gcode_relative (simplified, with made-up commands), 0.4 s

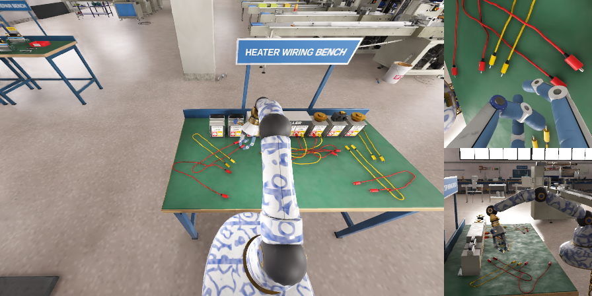R 591 37 78, -29 35 -89, 56 -69 -45, 26, tips 0 28 103, 15 8 146, -15 8 147. Base. Head 0 49. Camera 18 151 711, 66 0 -75, 0 -100 0

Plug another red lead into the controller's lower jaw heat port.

G91 G1 X-3.2 Y10.3 Z0.5 A0.2 B0.5 C36.8 S25.9
